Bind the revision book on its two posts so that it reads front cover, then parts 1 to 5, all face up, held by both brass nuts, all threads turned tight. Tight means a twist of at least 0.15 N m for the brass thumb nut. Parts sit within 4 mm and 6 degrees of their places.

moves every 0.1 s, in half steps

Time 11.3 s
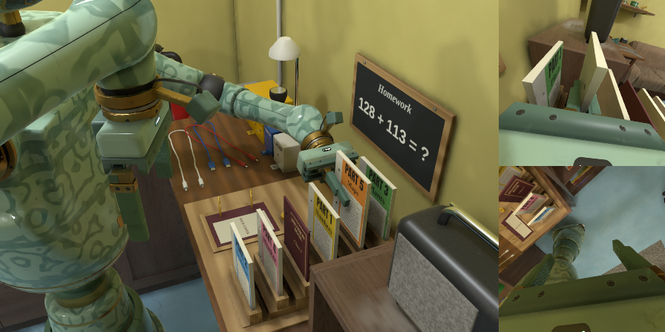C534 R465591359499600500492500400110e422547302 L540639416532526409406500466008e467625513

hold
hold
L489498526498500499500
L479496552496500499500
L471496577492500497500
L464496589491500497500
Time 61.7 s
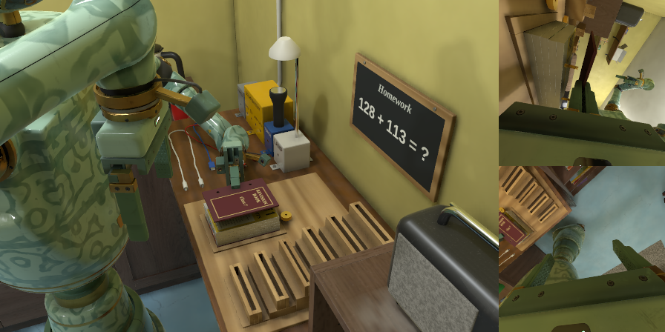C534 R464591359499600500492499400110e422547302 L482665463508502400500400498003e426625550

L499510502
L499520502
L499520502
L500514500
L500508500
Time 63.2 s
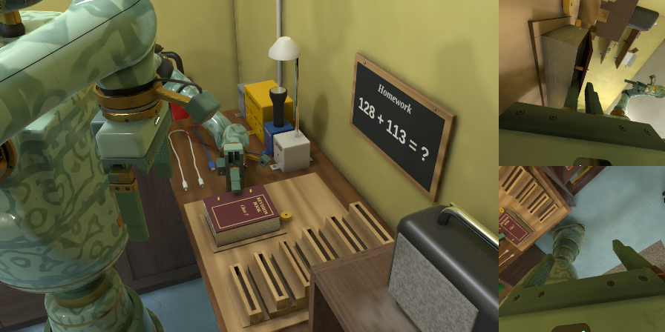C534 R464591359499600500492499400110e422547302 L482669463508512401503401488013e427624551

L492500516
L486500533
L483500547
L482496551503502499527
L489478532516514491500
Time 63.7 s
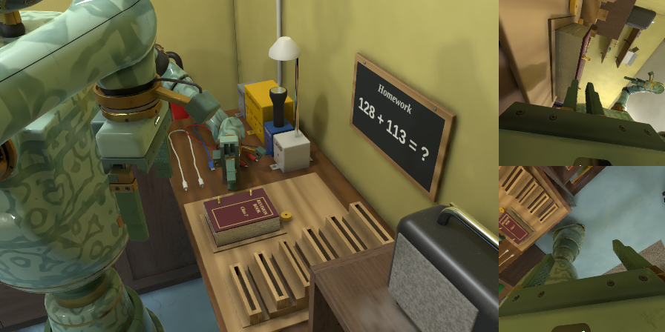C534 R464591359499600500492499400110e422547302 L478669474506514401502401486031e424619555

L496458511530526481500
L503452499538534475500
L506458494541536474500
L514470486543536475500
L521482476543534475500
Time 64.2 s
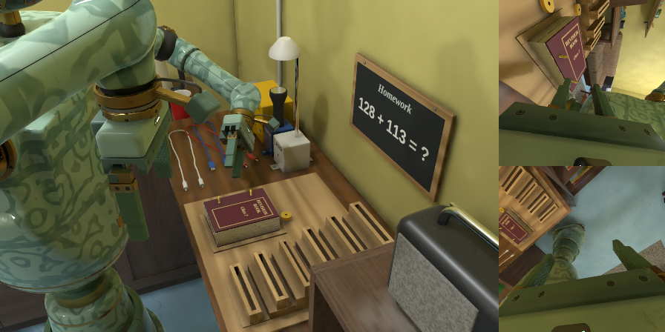C534 R464591359499600499492499400110e422547302 L481659472484549414471415456040e432607558

L527494465541534474500
L532502456542536472500
L537508456542536472500e588500450
L539510456542534472500
L539508456542534472500
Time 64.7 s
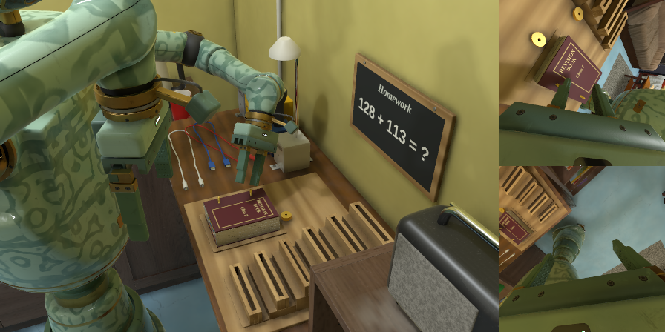C534 R465591359499600499492499400110e422547302 L490660460478581446436446445040e453607546

L541506457542534472500
L541504455544534471500
L543506456542534472500
L547510451541532474500
L548514449539530474500
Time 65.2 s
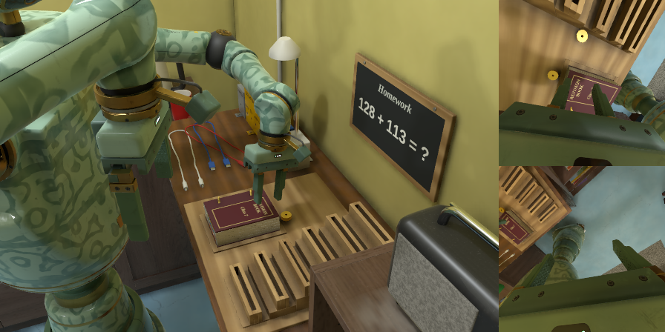C534 R465591359499600499492499400110e422547302 L502662446491599486411486457040e475600522

L541516455531526479500
L531514466520518486500
L516508480509508493500
L505504493503502497500
hold
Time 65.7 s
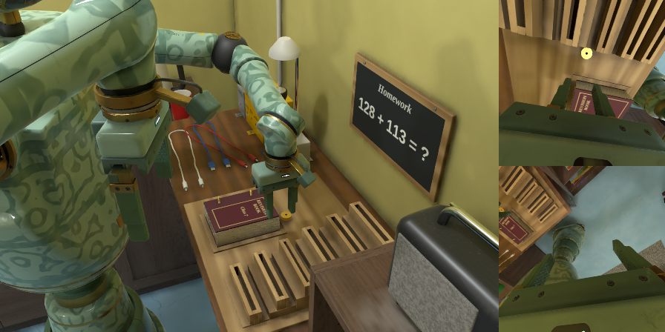C534 R465591359499600500492499400110e422547302 L508665440500600500406500466040e481597506

hold
hold
L505516487498500499497
L510534472
L513546462
L514550460501502498500
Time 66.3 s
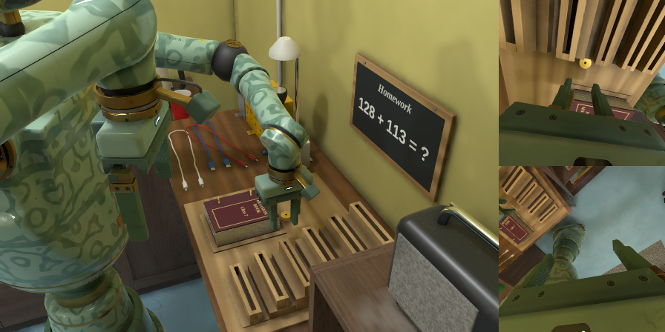C534 R465591359499600500492499400110e422547302 L510671435500600500406500466037e482601500

L512550466
L509548475499500497500
L504542489
L501534496
L500520500
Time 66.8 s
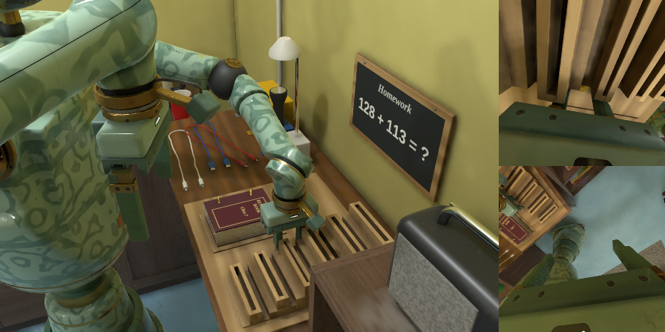C534 R465591359499600500492499400110e422547302 L511683429501600500406500467037e480608492

L500506500500500500482
hold
hold
hold
L499494502500500500494
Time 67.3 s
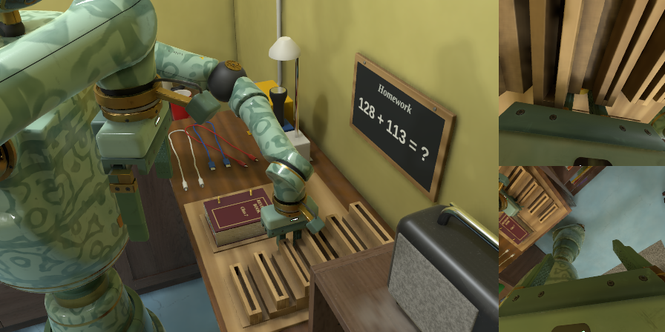C534 R465591359499600500492500400110e422547302 L512684429500600500406500467023e480608491

L499470502
L497440501
L497414501
L493404508500498500500
L479428535500482500500
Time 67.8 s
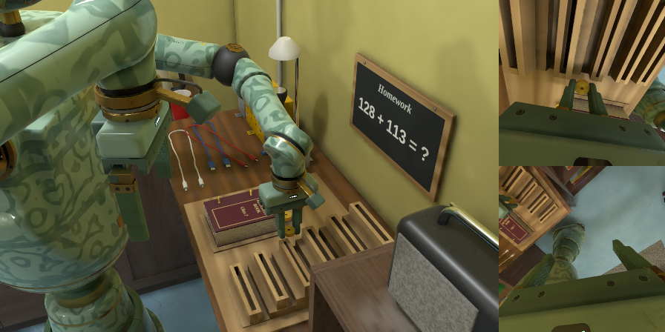C534 R465591359499600500492500400110e422547302 L511668430501600499406501466023e483598496

L465462558499462502500
L465486556499434502500e484514562
L472496543501410503500e482526545
L480500533502400501500
L480500531502400501500
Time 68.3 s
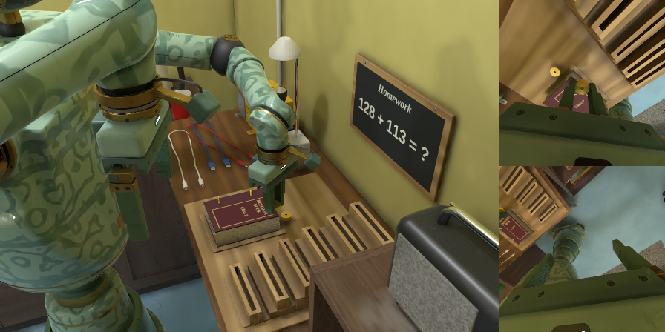C534 R465591359499600500492500400110e422547302 L504662443501600499446500416023e479601511

L480500533502400501500
L480500533500398500500
L480500531500398500500
L480500531500398500500
L480500531502398501500e479516529
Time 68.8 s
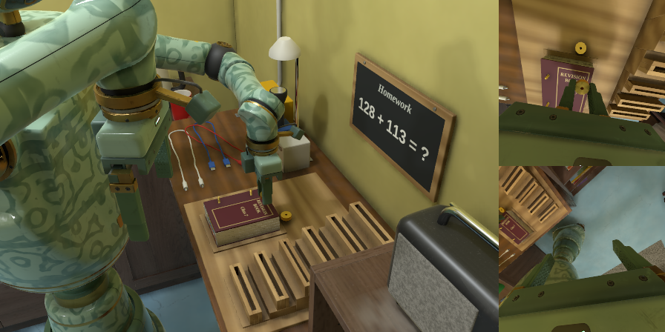C534 R465591359499600500492500400110e422547302 L499662452501600499538499407023e473608520

L480500533502398501500e483502530
L480498533500398500500e482500532
L480498533500398500500e480502531
L480500531499400502500e479506529
L481500529499404502500e480502527
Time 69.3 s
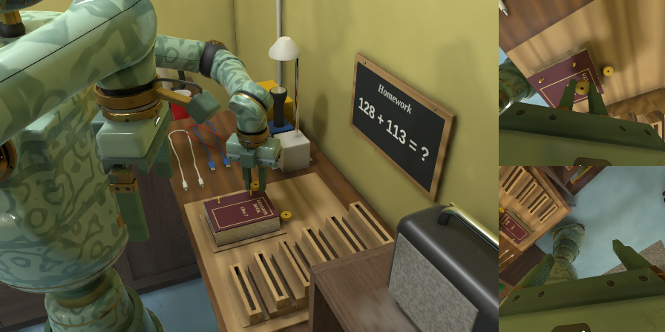C534 R465591359499600500492500400110e422547302 L494662461501600499597499477023e468609529

L483500524502420501500
L490498518502442501500
L492498510500468500500
L497500503500488500500
hold
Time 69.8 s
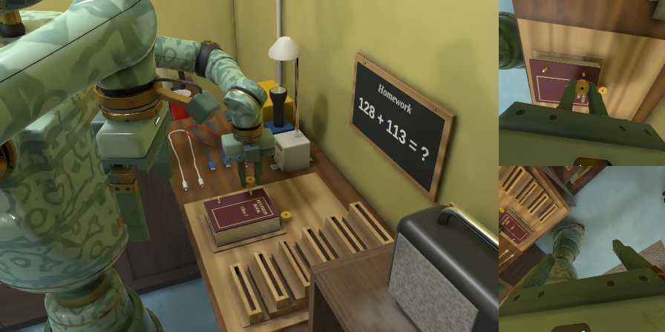C534 R464591359499600500492500400110e422547302 L491662465501600500597499523023e465610532

L500500500
hold
hold
L499500502500494500500
L499504502500486500500
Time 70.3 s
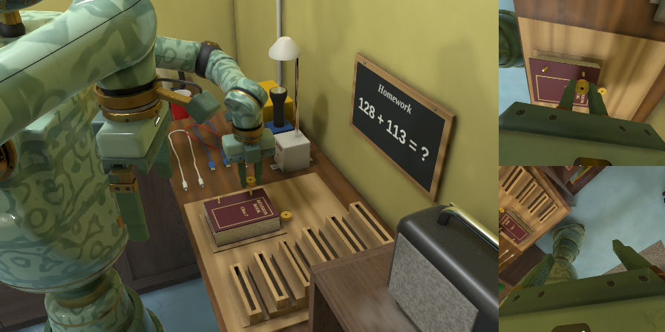C534 R465591359499600500492500400110e422547302 L492663465501600500596499527023e465610532

L499506504500482500500
L499506504500480500500
L499506504498480499500
L499506504498480499500
L499506504500480500500
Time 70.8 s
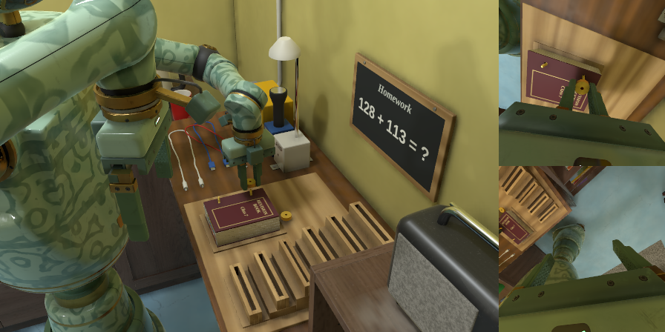C534 R464591359499600500492500400110e422547302 L491665466501600499590500544023e463613533

L499506504501480498500
L499506502500480500500
L499506504500482500500
L499508504500484500500
L499510502500486500500
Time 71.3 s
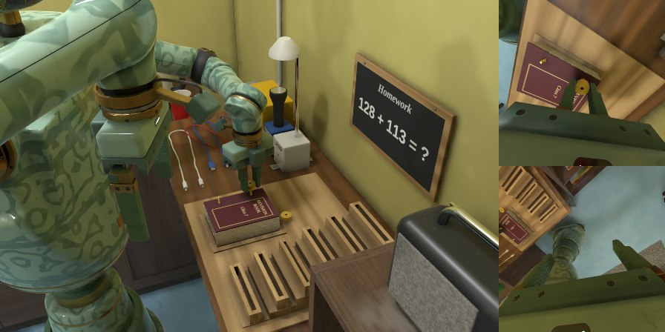C534 R465591359499600500492500400110e422547302 L491667467501600499581500559023e461615533

L500514500500492500500
L500516500
hold
hold
hold
L500506500
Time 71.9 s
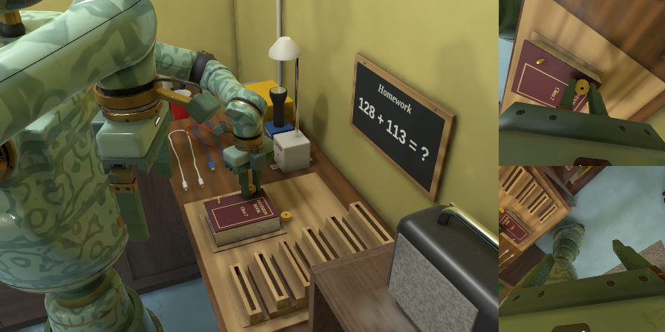C534 R465591359499600500492500400110e422547302 L491669467501600499579500561023e460617533

L500514500500508500500
L498510499500548500500
L498502499501594498500
L497502501501614498500
L497502501500618500500
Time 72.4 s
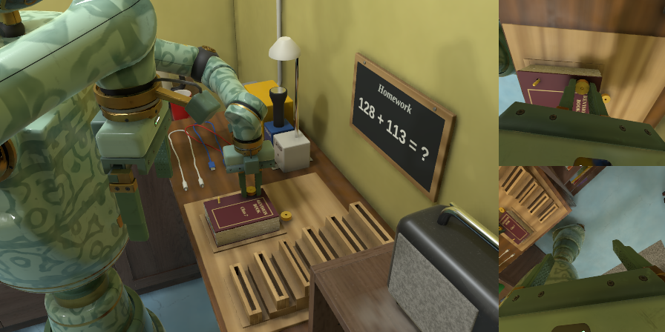C534 R464591359499600500492499400110e422547302 L491671467501600499600499507023e462613534

L499502502500620500500
L499502504501620498500
L499502504501620498500
L499502504500618500500
L501502504500618500500
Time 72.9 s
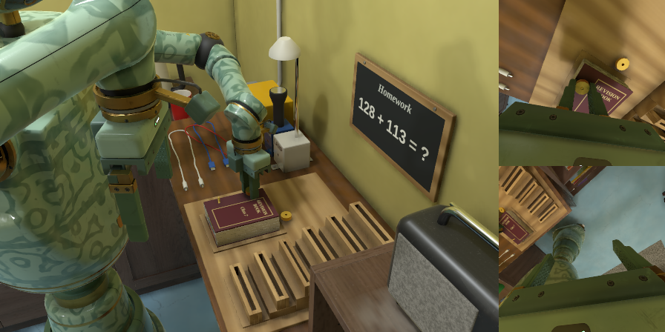C534 R464591359499600500492500400110e422547302 L491671467501600499549499413023e466605535

L501502503501618498500
L501502503501620498500
L501502503500620500500
L501502503500620500500
L503502503501620498500e512466496
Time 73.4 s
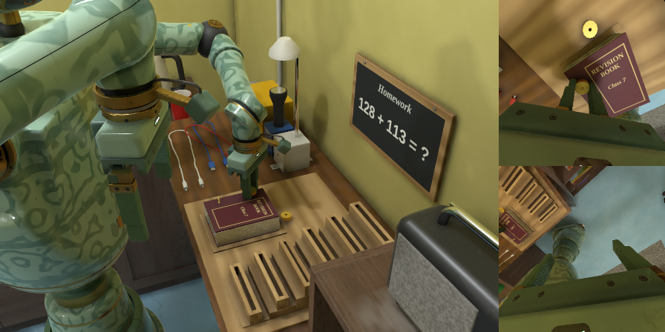C534 R464591359499600500492499400110e422547302 L491671467501600499444500417023e469597534

L503502503501620498500
L504502501500618500500
L502502501500618500500
L502502501500620500500
L502502501500620500500
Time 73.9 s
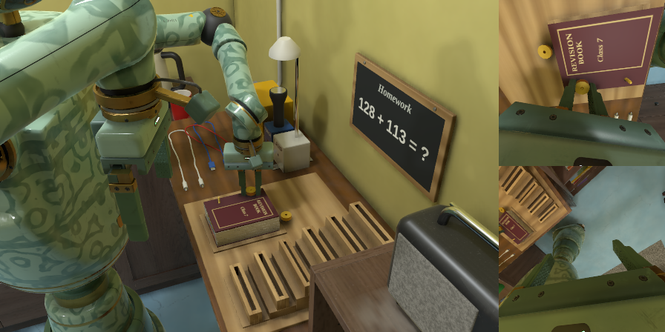C534 R464591359499600500492499400110e422547302 L491671467501600499401501515023e472589532

L502502501500620500500
L502502501500618500500
L500502500500618500500
L500502500500620500500
L500502500500612500512e509472486
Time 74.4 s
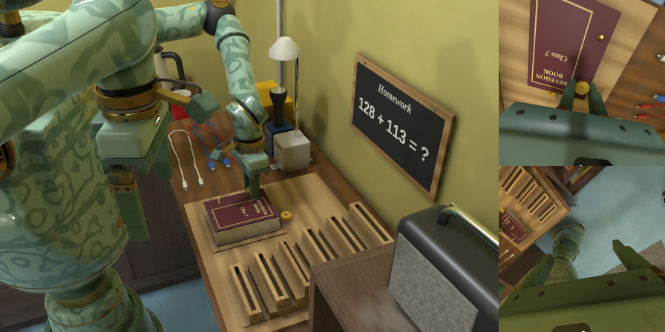C534 R464591359499600500492500400110e422547302 L492671467501600499470501596023e474582529

L499502502500568500500
L499500502500524500500
hold
L498498499501492498500
L498500499500450500500
